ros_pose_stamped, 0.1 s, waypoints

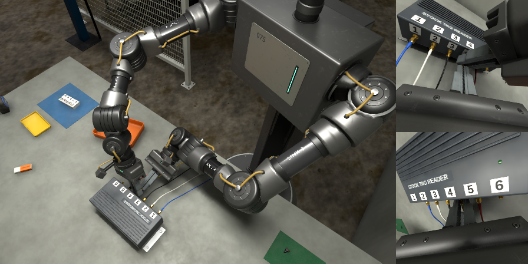R 613 -53 898, 7 44 -90, 26 -88 -41, 8. L 584 -58 898, 87 12 -48, 27 -93 26, 2. Base. Camera 668 384 1786, -34 -48 -81, -82 58 0
right_pose: {position: {x: 0.6133, y: -0.0534, z: 0.8977}, orientation: {x: -0.967, y: -0.120, z: -0.063, w: 0.218}}
right_gripper: {position: 0.0078}
left_pose: {position: {x: 0.5841, y: -0.0576, z: 0.8984}, orientation: {x: 0.840, y: 0.186, z: 0.508, w: 0.040}}
left_gripper: {position: 0.0015}
base: {forward: 0.0000, left: 0.0000, turn_left: 0.000}

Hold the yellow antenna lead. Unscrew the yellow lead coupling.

right_pose: {position: {x: 0.6119, y: -0.0495, z: 0.8960}, orientation: {x: -0.979, y: -0.150, z: -0.107, w: -0.082}}
right_gripper: {position: 0.0000}
left_pose: {position: {x: 0.5854, y: -0.0565, z: 0.8980}, orientation: {x: 0.840, y: 0.188, z: 0.507, w: 0.044}}
left_gripper: {position: 0.0003}
base: {forward: 0.0000, left: 0.0000, turn_left: -0.001}
